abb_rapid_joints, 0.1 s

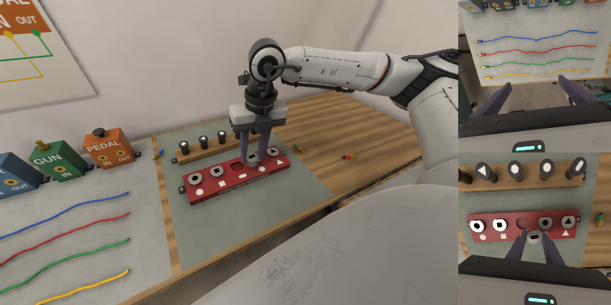R joints 97 59 -88 118 -83 96 75, 393 -249 86, -1 0 -100, -26 -97 1, 41. L joints -1 124 15 89 124 -101 8, 365 474 282, 0 0 -100, 0 -100 0, 128. Torso joints 368. Base. Head -28 46. Camera 141 -38 438, 61 -32 -72, -47 -88 0
T_ROB_R: MoveAbsJ [97.1,58.6,-88.4,117.9,-82.8,95.6,74.8], vmax, fine, tool0;
T_ROB_R: g_MoveTo 41.4;
T_ROB_L: MoveAbsJ [-1.4,124.0,14.8,89.0,124.4,-101.5,7.5], vmax, fine, tool0;
T_ROB_L: g_MoveTo 128.0;
Set_torso [368.1];
Set_base [0.0,0.0,0.0];
Set_head [-27.9,46.3];

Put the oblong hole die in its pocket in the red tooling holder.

T_ROB_R: MoveAbsJ [95.4,52.2,-89.1,113.5,-85.2,93.4,83.1], vmax, fine, tool0;
T_ROB_R: g_MoveTo 28.3;
T_ROB_L: MoveAbsJ [-1.2,123.9,14.8,89.0,124.5,-101.5,7.6], vmax, fine, tool0;
